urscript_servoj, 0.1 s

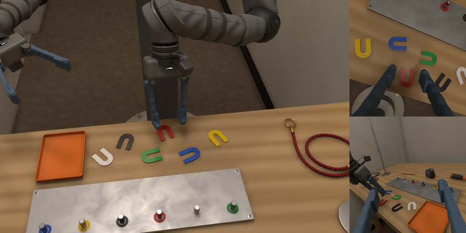R joints -16 27 17 116 120 -61 130, 476 -263 177, 68 73 -7, 73 -68 -2, 124. L joints 34 12 -53 108 147 134 23, 507 26 61, 39 2 -92, 27 -96 9, 50. Camera 1043 20 671, -67 2 -75, 4 100 0
servoj([-0.2841, 0.4673, 0.3008, 2.0248, 2.0977, -1.0663, 2.2647]) # right
rq_move(0) # right
servoj([0.5997, 0.2071, -0.9294, 1.8860, 2.5589, 2.3434, 0.4095]) # left
rq_move(152) # left

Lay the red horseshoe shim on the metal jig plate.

servoj([-0.2844, 0.4672, 0.3012, 2.0245, 2.0996, -1.0673, 2.2636]) # right
servoj([0.6254, 0.1310, -0.8776, 1.7237, 2.5843, 2.4458, 0.3221]) # left
